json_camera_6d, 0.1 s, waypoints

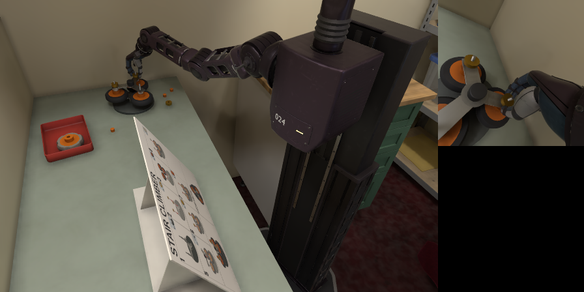R -342 -296 1321, -1 76 65, -86 -34 39, 22, tips 12 22 104, 20 57 106, 5 57 106, -8 33 55, -18 33 50. Base. Camera 746, 2 -76 -65
{"arm": {"position": [-0.342, -0.296, 1.321], "rotation": [-0.516, 0.550, -0.657, -0.857, -0.342, 0.386], "gripper": 0.022, "thumb": [0.012, 0.022, 0.104], "index": [0.020, 0.057, 0.106], "middle": [0.005, 0.057, 0.106], "ring": [-0.008, 0.033, 0.055], "little": [-0.018, 0.033, 0.050]}, "base": [0.000, 0.000, 0.000]}

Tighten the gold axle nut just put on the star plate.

{"arm": {"position": [-0.343, -0.296, 1.321], "rotation": [-0.406, 0.586, -0.701, -0.914, -0.277, 0.298], "gripper": 0.005, "thumb": [0.013, 0.036, 0.101], "index": [0.019, 0.049, 0.104], "middle": [0.005, 0.050, 0.103], "ring": [-0.008, 0.034, 0.054], "little": [-0.018, 0.033, 0.048]}, "base": [0.000, 0.000, 0.000]}
